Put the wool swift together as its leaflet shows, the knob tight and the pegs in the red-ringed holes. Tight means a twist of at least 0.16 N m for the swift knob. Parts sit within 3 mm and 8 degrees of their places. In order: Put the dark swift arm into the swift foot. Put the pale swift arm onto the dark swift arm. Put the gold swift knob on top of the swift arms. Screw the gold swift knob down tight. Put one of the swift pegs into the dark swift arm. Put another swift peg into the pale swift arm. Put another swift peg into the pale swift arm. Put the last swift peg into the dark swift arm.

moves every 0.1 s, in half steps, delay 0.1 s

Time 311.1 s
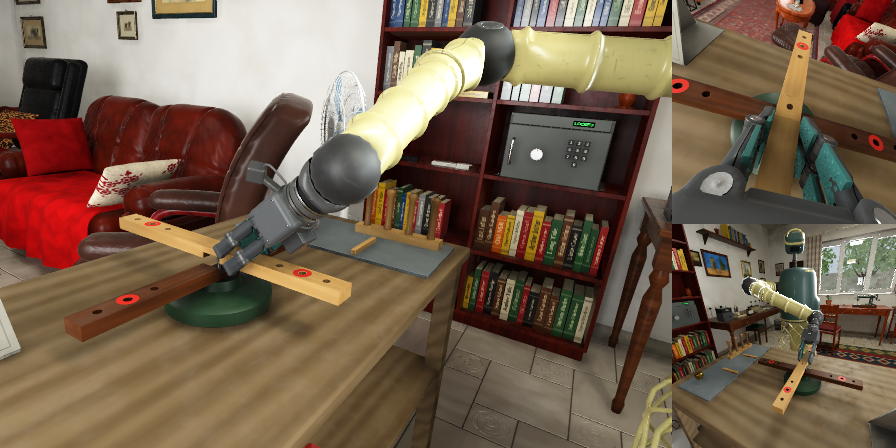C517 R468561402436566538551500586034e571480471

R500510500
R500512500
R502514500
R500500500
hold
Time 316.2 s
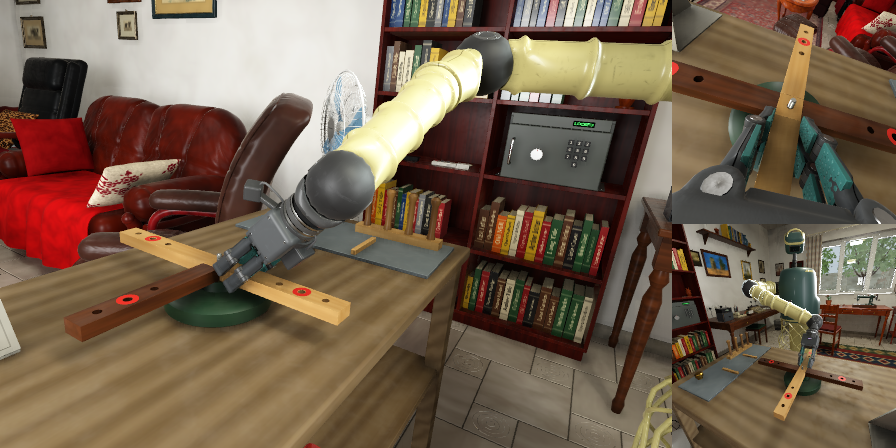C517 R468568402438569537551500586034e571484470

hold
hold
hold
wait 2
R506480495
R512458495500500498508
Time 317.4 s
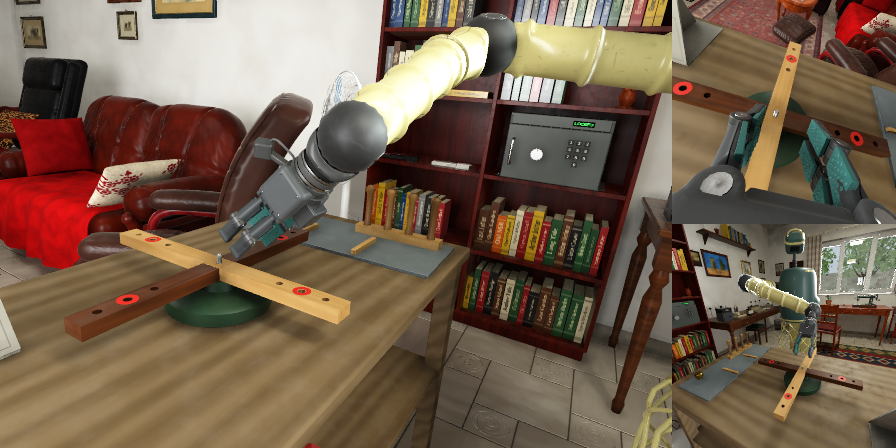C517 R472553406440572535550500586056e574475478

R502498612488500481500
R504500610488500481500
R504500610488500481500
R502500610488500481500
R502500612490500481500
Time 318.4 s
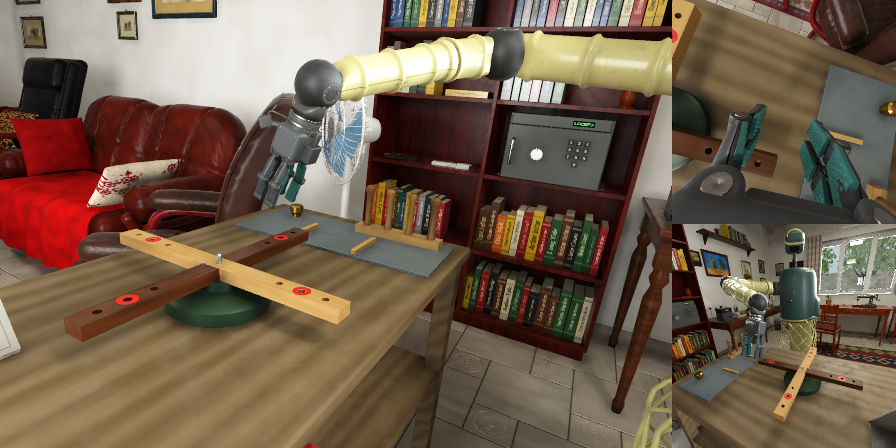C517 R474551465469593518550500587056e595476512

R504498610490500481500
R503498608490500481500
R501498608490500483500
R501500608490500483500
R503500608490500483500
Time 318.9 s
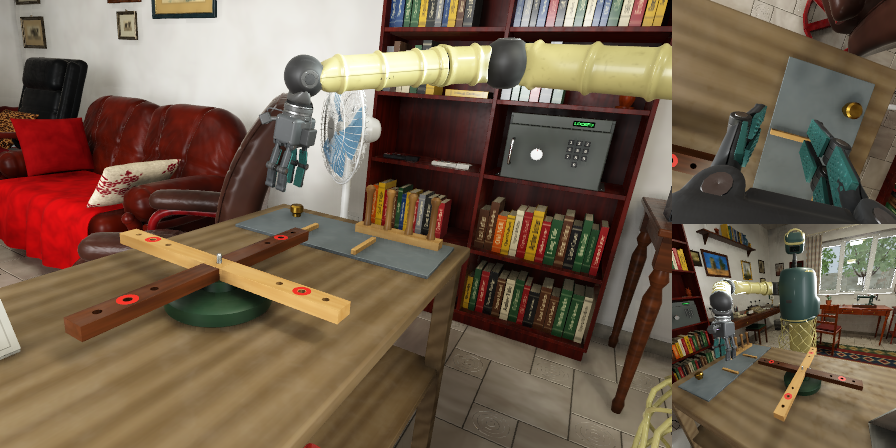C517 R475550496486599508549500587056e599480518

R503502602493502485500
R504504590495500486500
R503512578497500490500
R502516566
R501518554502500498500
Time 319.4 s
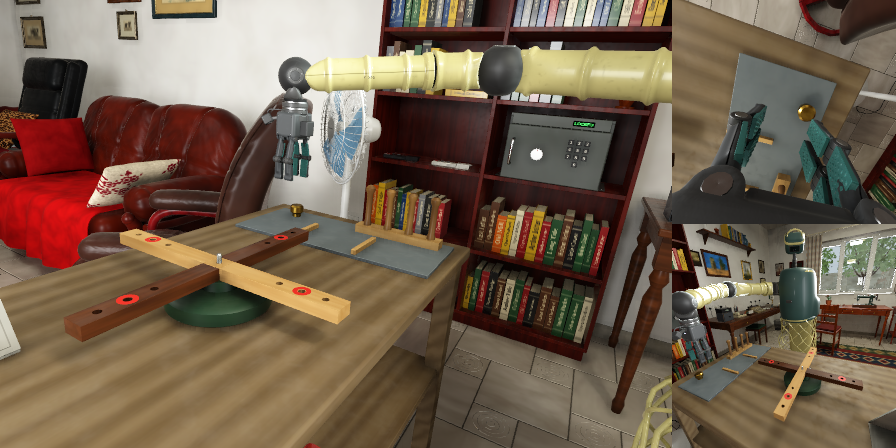C517 R476551522499600500549501587056e596484514

R502516542
R500512526
R501508514
R501504506
hold
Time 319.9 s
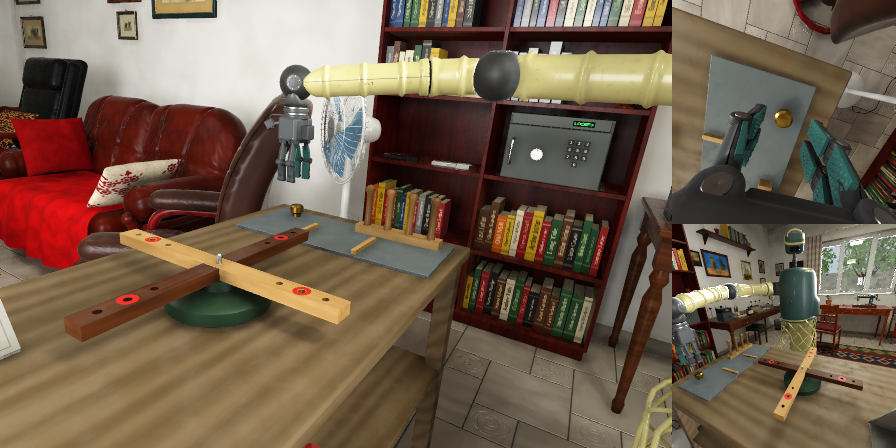C517 R476554532500600500549500587056e594487512

hold
hold
hold
R506518497
R511536493
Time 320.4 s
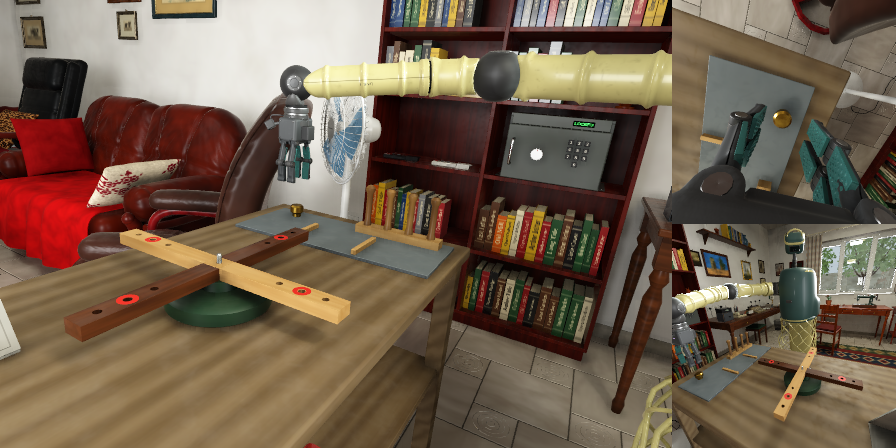C517 R476555533500600500549500587056e594487512

R515552493
R515556493
R511556493
R504552496
R500546498
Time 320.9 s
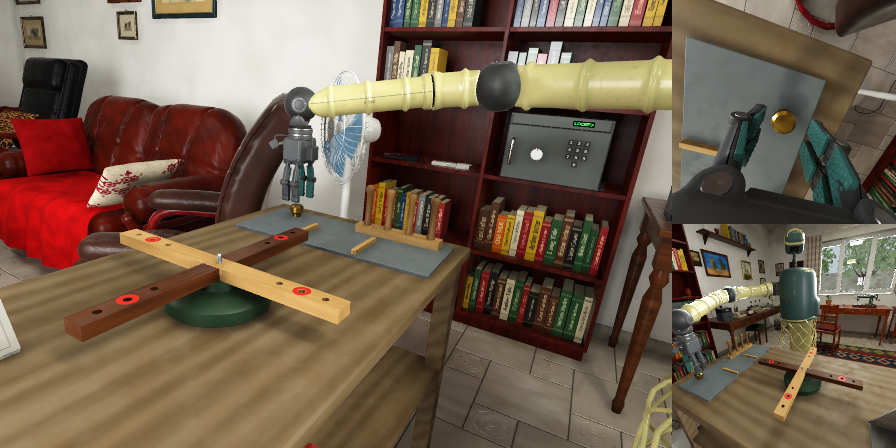C517 R480569531500600500549499587056e597492515

R500538498
R502528500
R500516500
R500506500
hold
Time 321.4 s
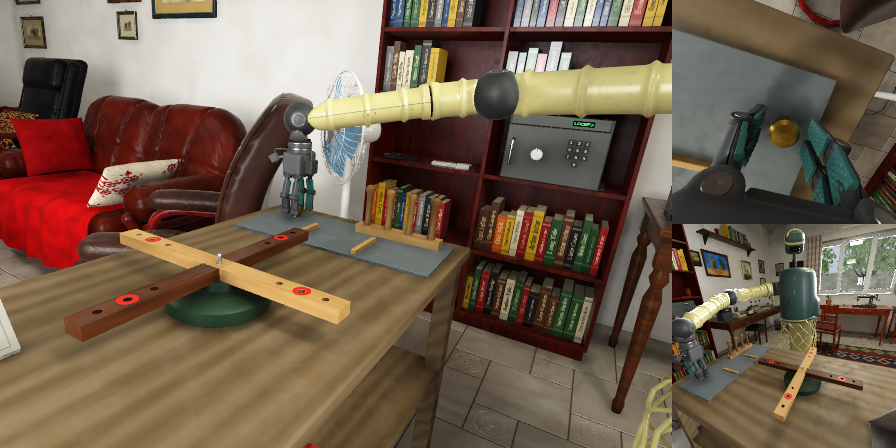C517 R480576531500600500549500587056e596497514

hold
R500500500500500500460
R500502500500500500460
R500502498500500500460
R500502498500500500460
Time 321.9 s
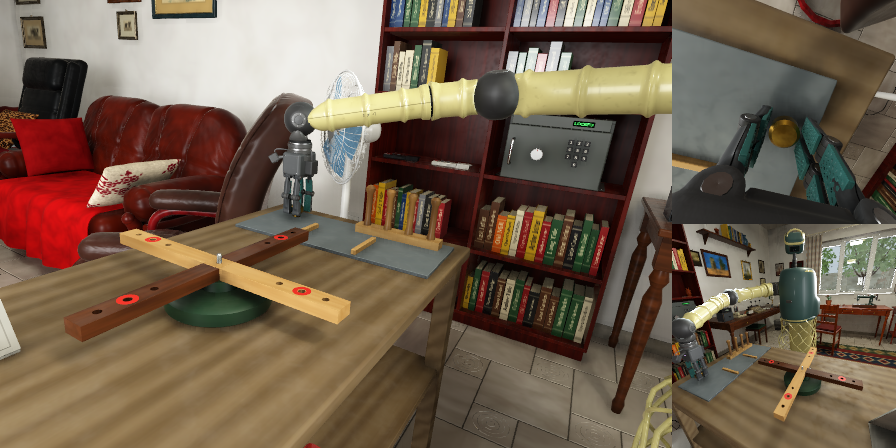C517 R480576531500600500549500587034e596497514

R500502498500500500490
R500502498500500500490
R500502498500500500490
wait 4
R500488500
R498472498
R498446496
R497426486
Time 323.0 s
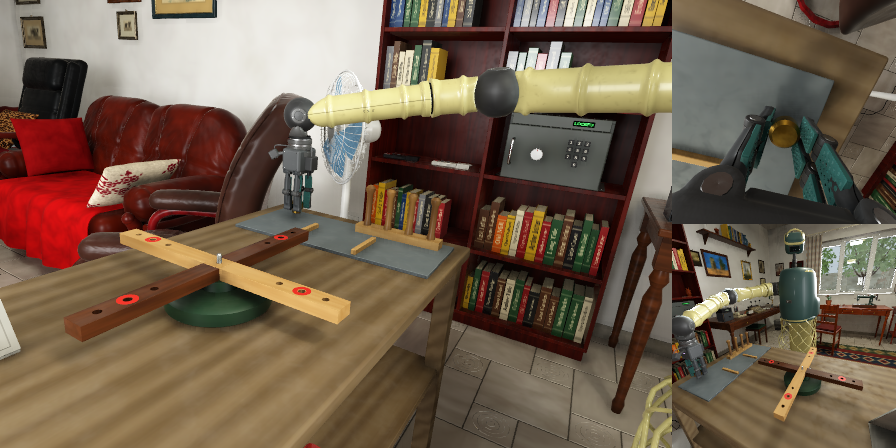C517 R479572531500600500549500587035e597496514

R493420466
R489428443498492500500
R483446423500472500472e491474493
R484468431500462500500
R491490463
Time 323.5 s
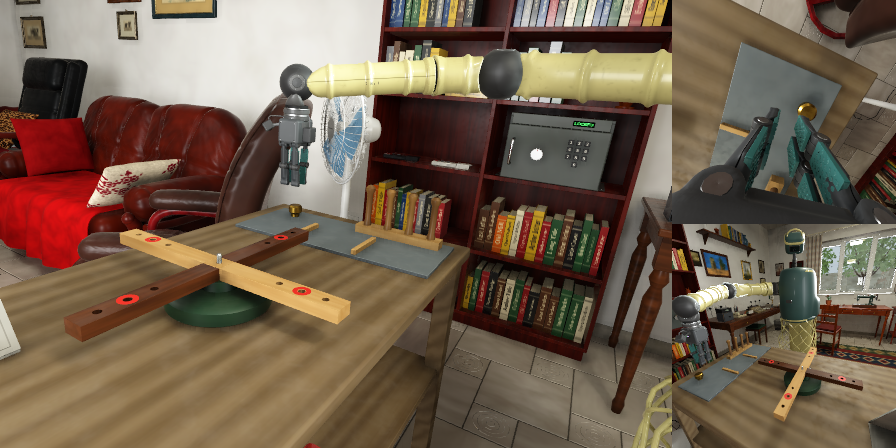C517 R477553518499600500538500593015e597486515

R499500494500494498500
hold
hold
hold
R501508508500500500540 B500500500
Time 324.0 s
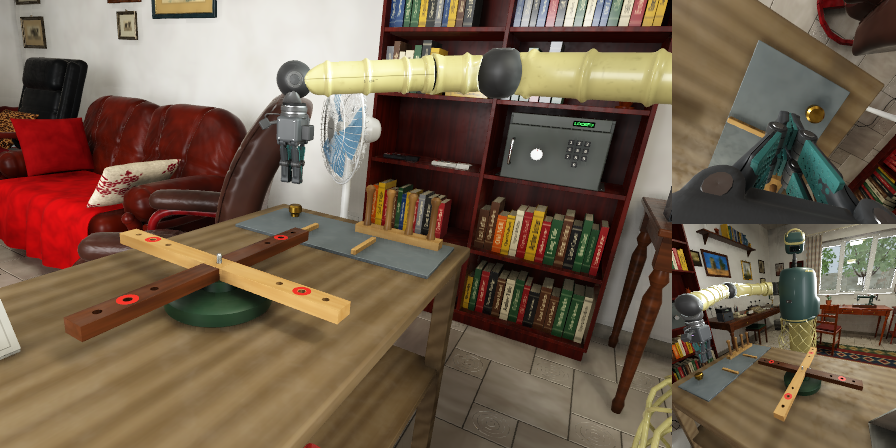C517 R476553515500600500532500595000e596485514

R504514520500500500540
R507524534500500500540
R508530541500500500532
R508532545
R508530541
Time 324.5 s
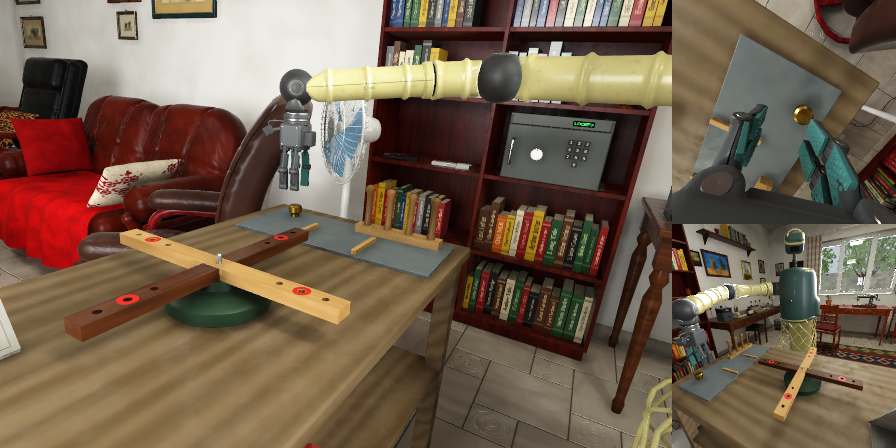C517 R478558523500600500532500595055e597488515

R507532538
R505538530
R504544518
R501548506
R500546502
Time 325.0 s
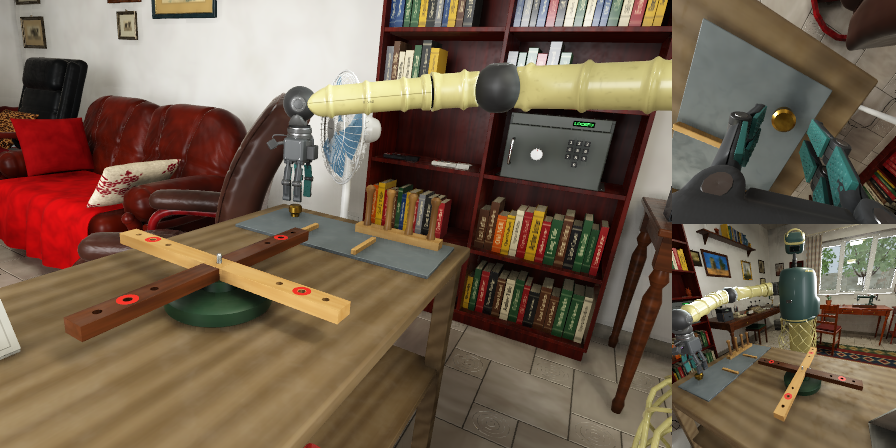C517 R479568531501600500532500595056e597493515

R500542500
R500530498
R500520498
hold
hold
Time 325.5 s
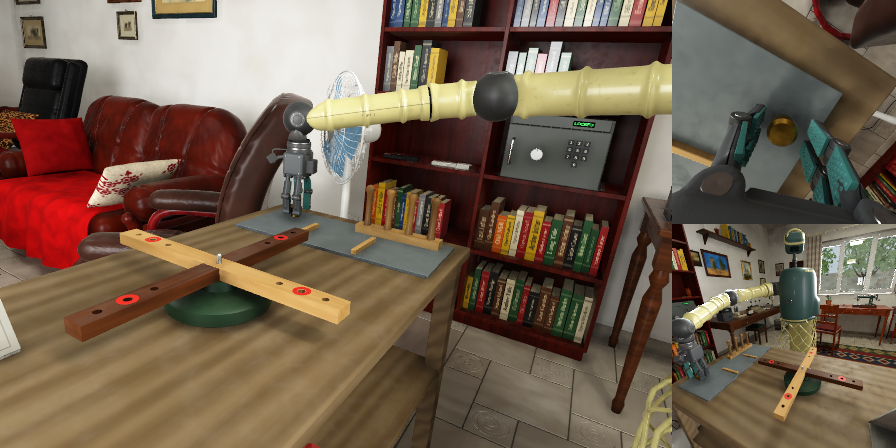C517 R479576532500600500532500595056e596498513

R500502500500500500460
R500502500500500500460
R500502498500500500460
R500502500500500500465
hold
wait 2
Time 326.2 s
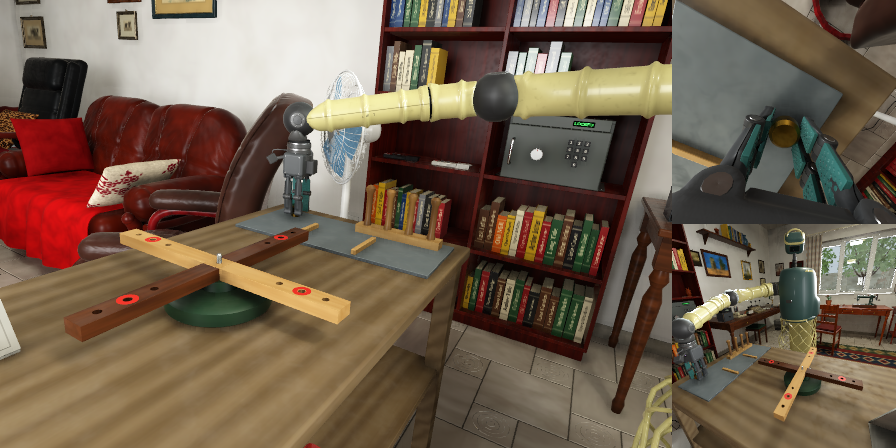C517 R479576532500600500532500595034e596498513

hold
R500488498
R500472498
R500448496
R497430488
R493422468
R489426449500496500500
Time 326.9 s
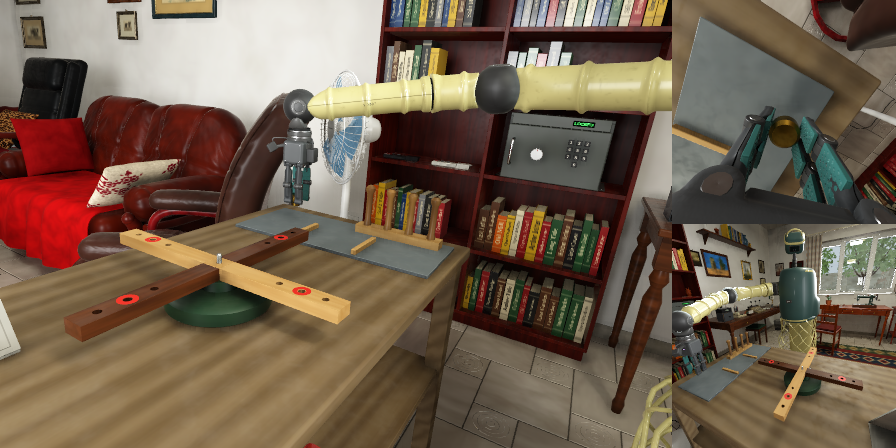C517 R479566530500600500532500595034e597493515

R484440429500476500500
R482456415500456500500
R480478405500432498500
R479490403498414498500
R479496399498406500500
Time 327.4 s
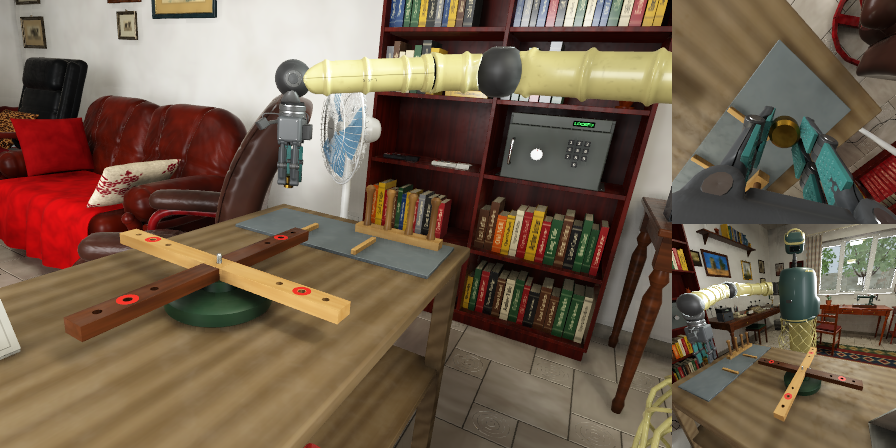C517 R475552511500600501501499600034e594484512

R479496399498406500500
R479494397498406500500
R479496401500406500500
R479496399500404500500
R479496399498406500500
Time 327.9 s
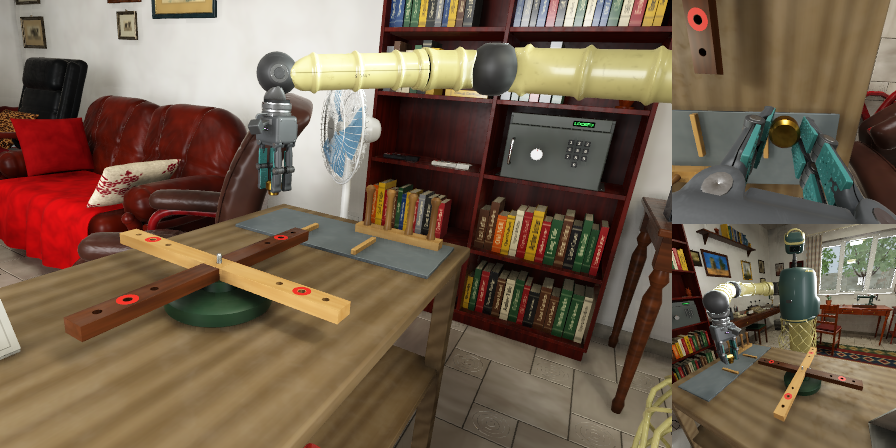C517 R469551484500600500423500563034e587484503

R479494401498406500500e470504452
R479496399498404500500e469508448
R481496399500406500500
R481496399500406502500
R479496401500406502500
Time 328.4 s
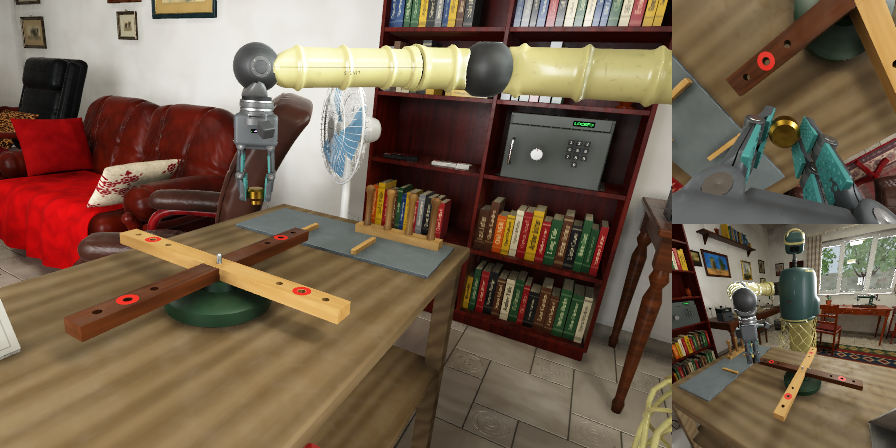C517 R463549457500600500402500479034e579485489

R479496401500406500500
R479496401500406500500
R481498401500408500500
R482500409500420500500
R483502417500436500500
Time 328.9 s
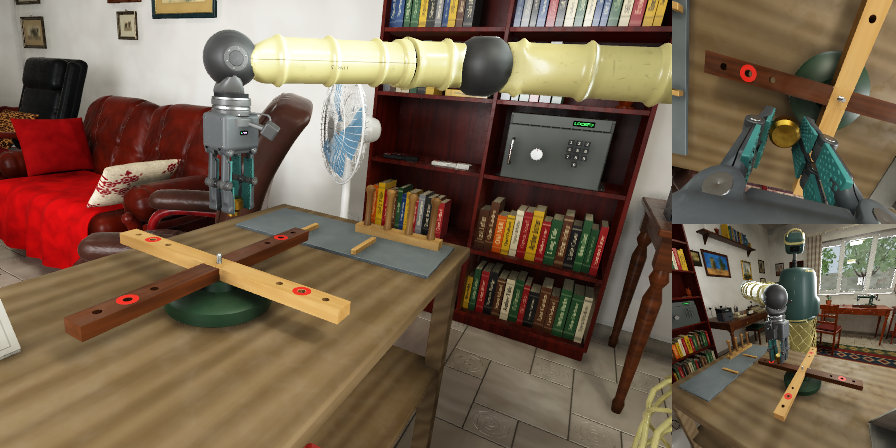C517 R458548430500600500454500411034e571485470

R486506429500458500500
R489508439500476502500
R490510453500488502500
R493508464
R496506476
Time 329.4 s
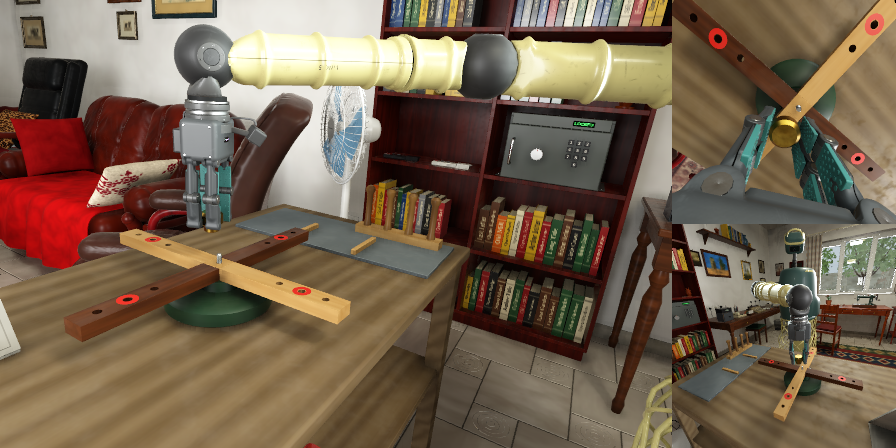C517 R454550412500600500489500401034e566487454

R499504486
R499502494
hold
hold
hold
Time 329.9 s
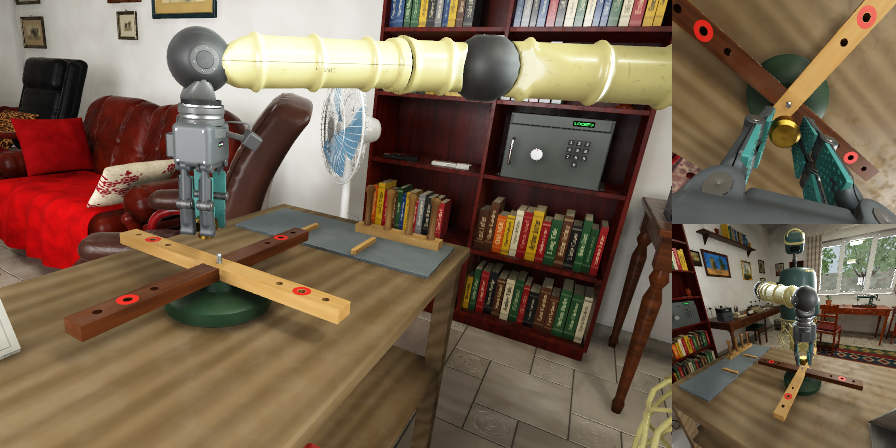C517 R453551408500600500489500401034e565488450

hold
R510506499
R518514496
R524520498
R526522498
R516518499
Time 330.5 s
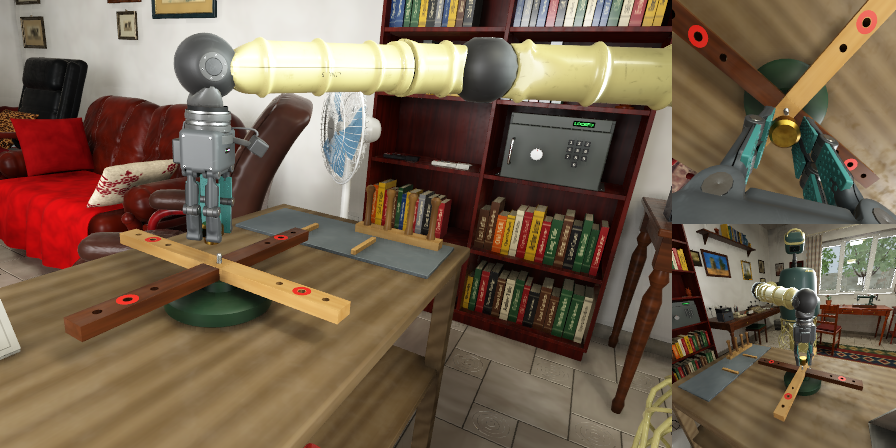C517 R455553408500600500489500401034e566488455

R506512499
R500506498
hold
hold
hold
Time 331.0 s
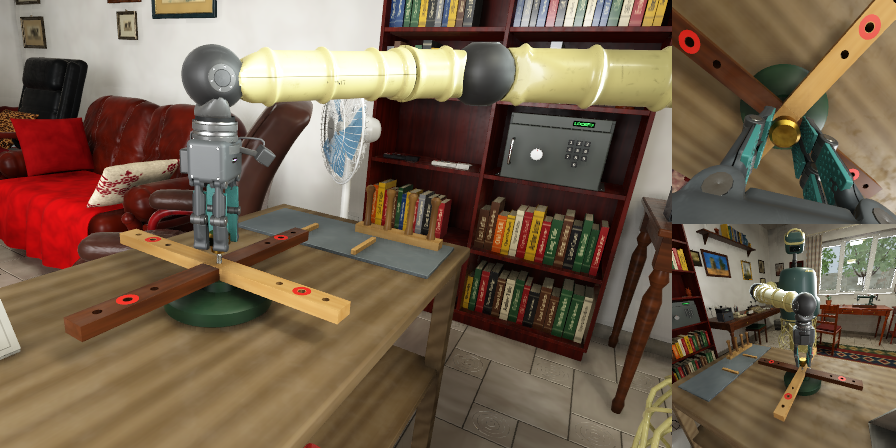C517 R458556408500600500489500401034e567490458

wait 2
R500502500
R500506500
R500508500
R502510500
R502512500
R500512500
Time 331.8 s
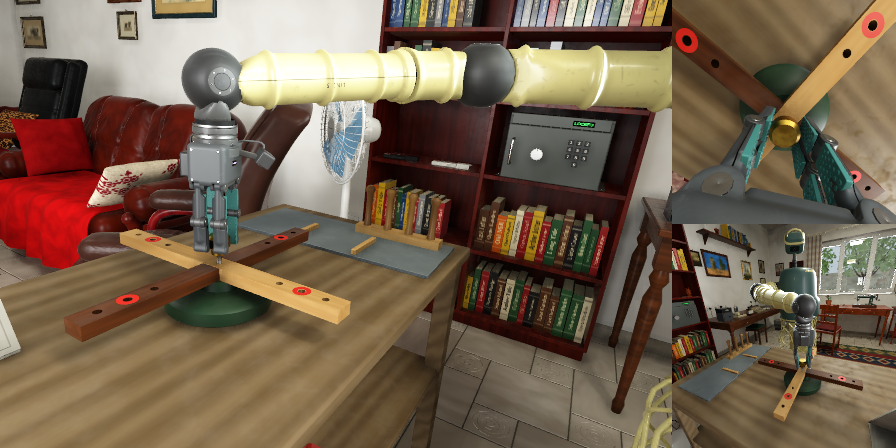C517 R458558408500600500489500401034e567490458

R500510500
R500506500
hold
hold
R500502500500530500500
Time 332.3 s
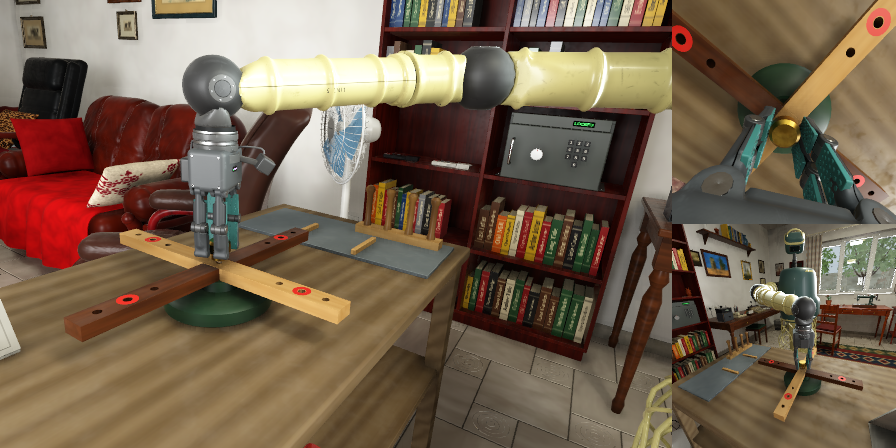C517 R458559408500600500489500401034e567492457

R500502500500562500500
R500502500500584500500
R500502500500594500500
R500504500500600500500
R500504500500600500500
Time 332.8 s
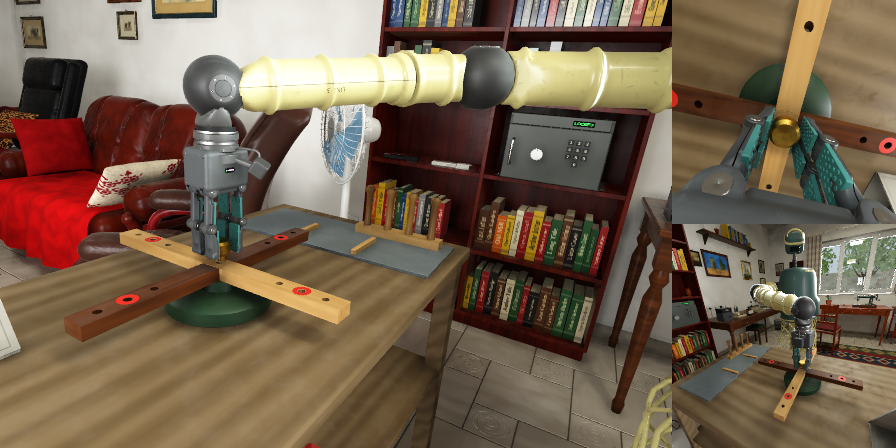C517 R458559408500600500437500423034e567491458

R500504498500602500500
R500504498500602500500
R500504498502602500500
R500504498502600500500
R500504496500602500500
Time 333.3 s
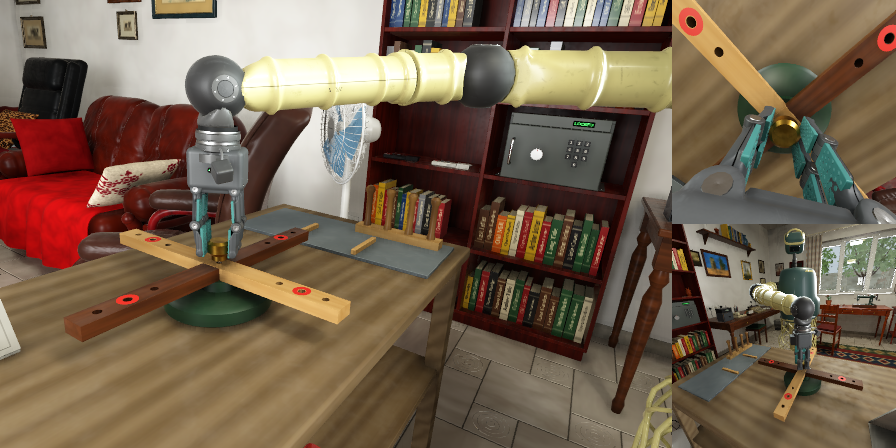C517 R459559408500600500400500506034e567491459

R498504496500602502500
R498504496500600502500
R498504496500600502500e500502502
R496504498500600502500
R496504498500602502500
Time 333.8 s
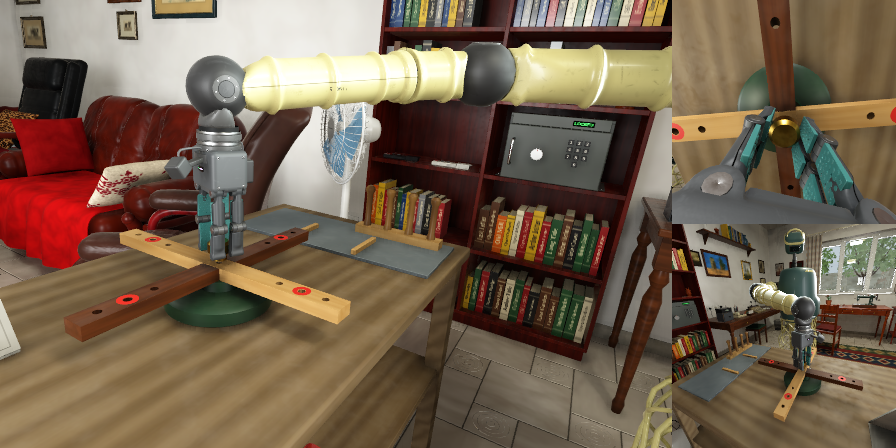C517 R459560408500600500446500584034e567490459

R496504498502602502500
R494504499502602502500
R494504499502600502500
R494504499502600502500
R494504501502602502500
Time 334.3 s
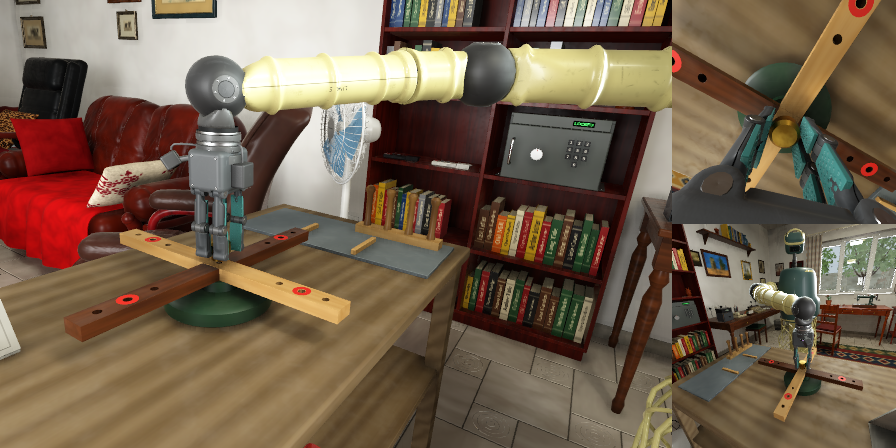C517 R459560407500600500537500593034e567490458

R494504501502602502500
R494504503502602500500
R494504503500600500500
R494504503502600500500
R496504502502600500500
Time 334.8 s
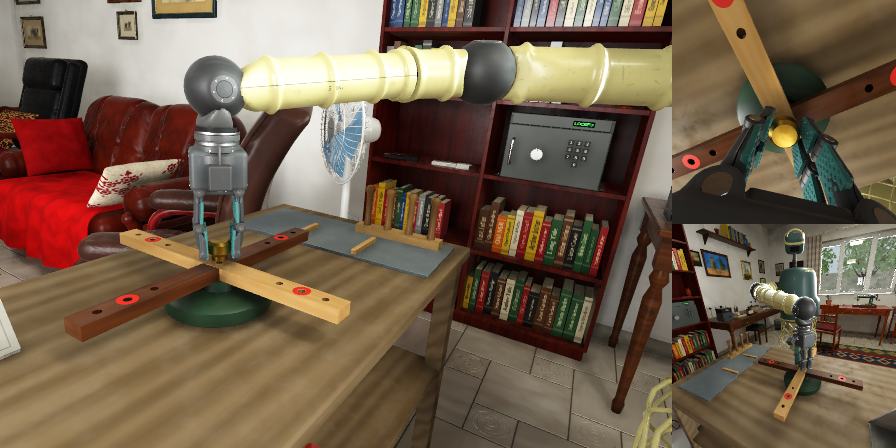C517 R459560407500600499597500524034e567489458

R496504502502592502500
R496504504500578500510
R498504504500548500500
R498504502502514502500
R500502500502476502500
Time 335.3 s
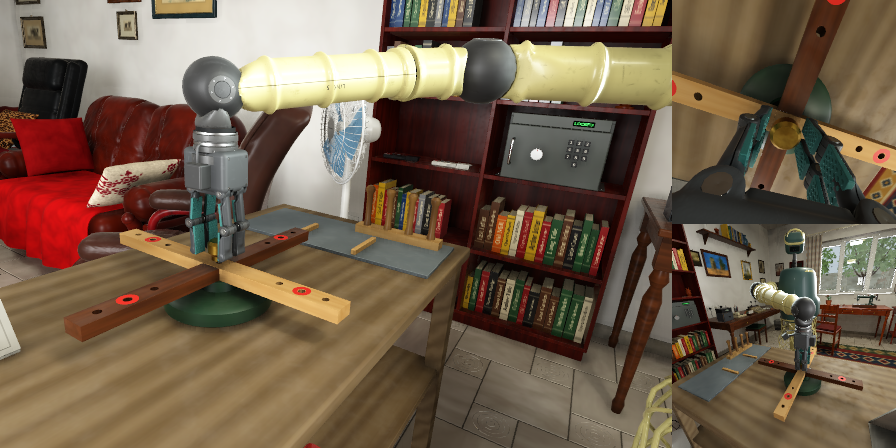C517 R458560408500600499588499452044e567488457

R502500500500444500500
R502502502500422500500
R500502502500408500500
R500502500500402500500
R500502498500400500500
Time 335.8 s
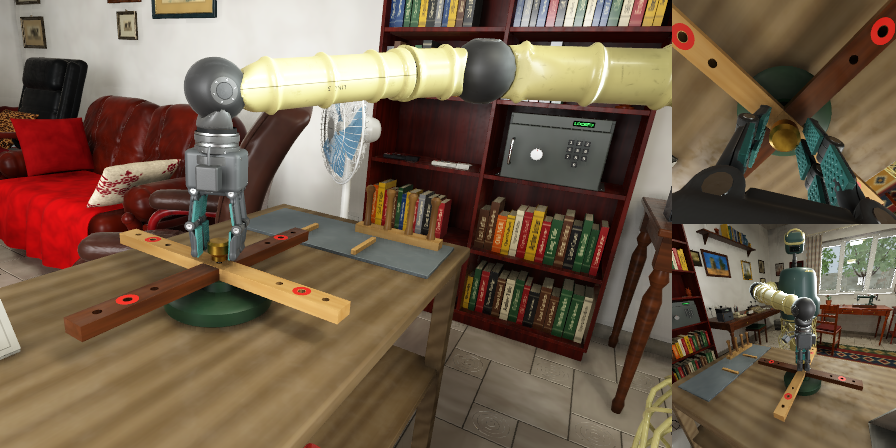C517 R458560408500600500600500503045e567489458

R500502498500402500500
R500502500500400500500
R500502500500400500500
R500502500500400498500
R502502498500400498500
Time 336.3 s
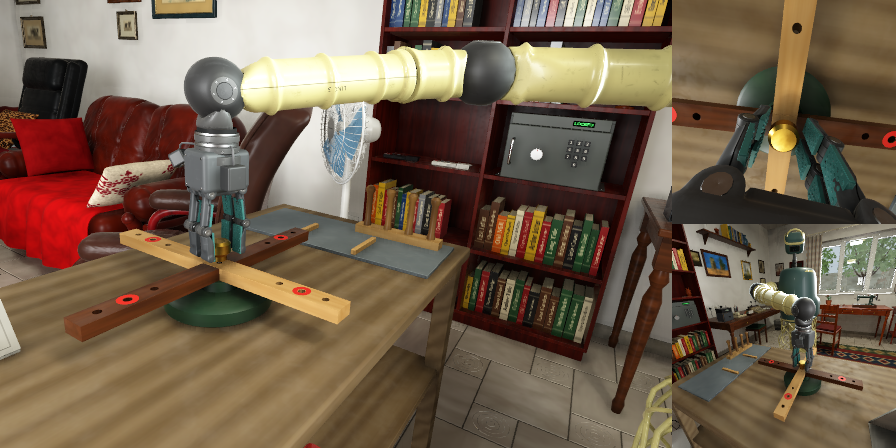C517 R458560408499600500556500583045e567489458

R502502498500400500500
R500502500498400500500
R500502500498400500500
R500502500500400500500
R500502500500402500500
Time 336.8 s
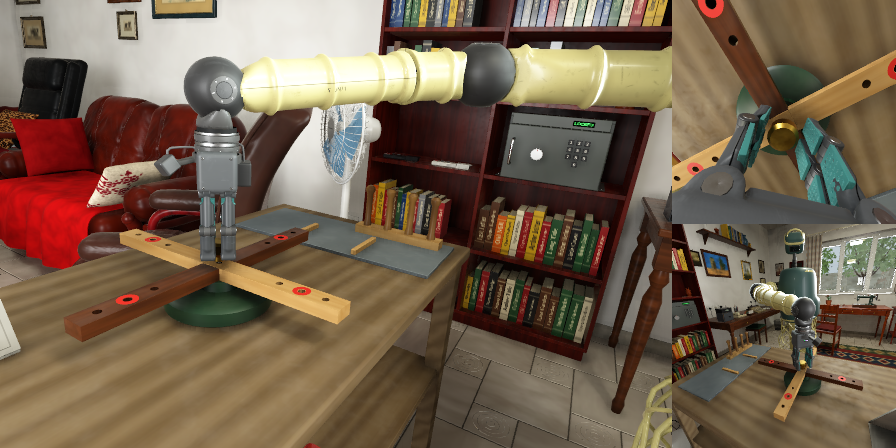C517 R458560408500600500466500594045e567490458

R500502500500400500500
R500502500500400500500
R500502500500398500500
R500502498500400500500
R500502498500400500500
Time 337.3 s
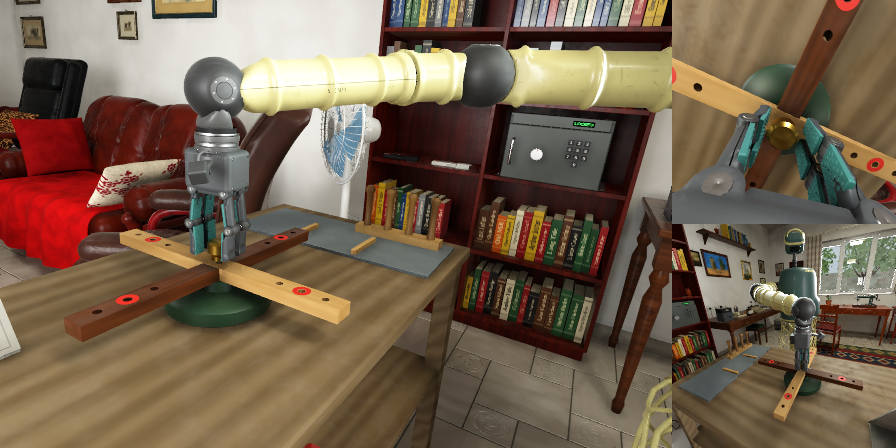C517 R458560408500600500404500529045e567491458

R500500500500400500500
R500500500500402500500
R500502500500400500500
R500502498500400500500
R500502500500400500500
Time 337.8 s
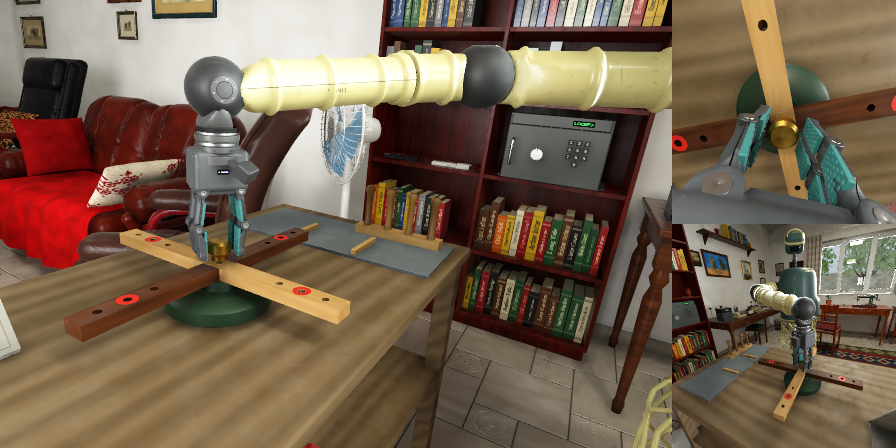C517 R458560408499600500420500440045e567491458

R502502500500408500500
R502502500500418500482
R500502500500444500500
R500502500500472500500
hold
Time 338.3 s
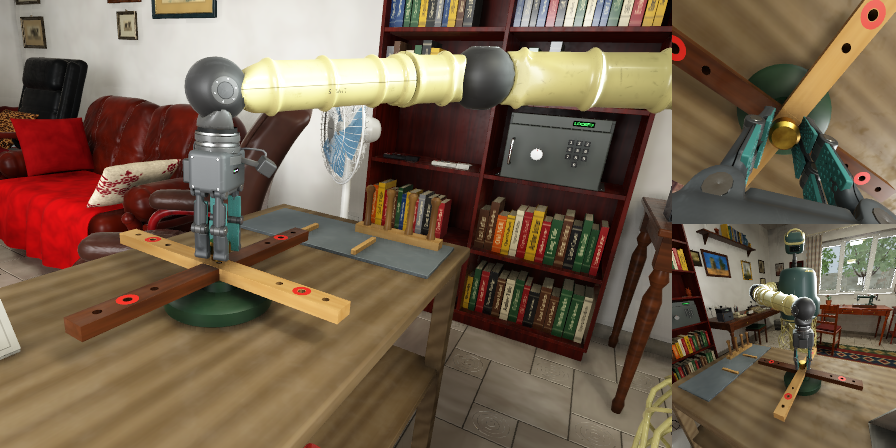C517 R459560408499600500485500401034e567491458

R500502500500498500500
hold
R500502500500500500504
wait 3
R498502502
hold
hold
R500502500500530500500
R500502500500562500500
